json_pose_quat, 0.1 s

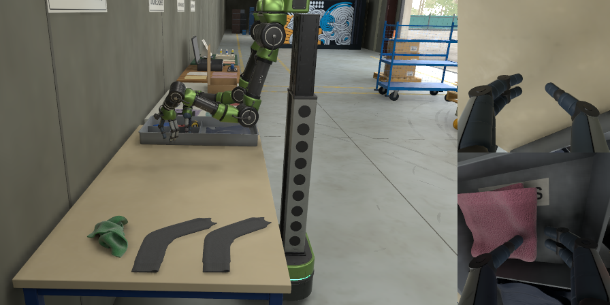R 514 -257 853, 0 21 -98, 0 -98 -21, 34, tips 0 -26 145, 12 25 147, -12 25 147. L 547 269 984, -1 0 -100, 76 -64 0, 36, tips 0 27 145, 12 -26 147, -12 -26 146. Base. Camera 250 2156 1556, 0 -95 -32, -100 -1 2
{"right": {"position": [0.514, -0.257, 0.853], "rotation": [0.104, -0.995, 0.001, 0.001], "gripper": 0.034, "thumb": [0.000, -0.026, 0.145], "index": [0.012, 0.025, 0.147], "middle": [-0.012, 0.025, 0.147]}, "left": {"position": [0.547, 0.269, 0.984], "rotation": [0.001, -0.907, -0.422, 0.002], "gripper": 0.036, "thumb": [0.000, 0.027, 0.145], "index": [0.012, -0.026, 0.147], "middle": [-0.012, -0.026, 0.146]}, "base": [0.000, 0.000, 0.000]}

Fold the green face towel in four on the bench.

{"right": {"position": [0.514, -0.258, 0.860], "rotation": [0.098, -0.995, 0.001, 0.001], "gripper": 0.044, "thumb": [0.000, -0.031, 0.145], "index": [0.012, 0.029, 0.147], "middle": [-0.012, 0.029, 0.147]}, "left": {"thumb": [0.000, 0.028, 0.146], "index": [0.012, -0.027, 0.146]}}
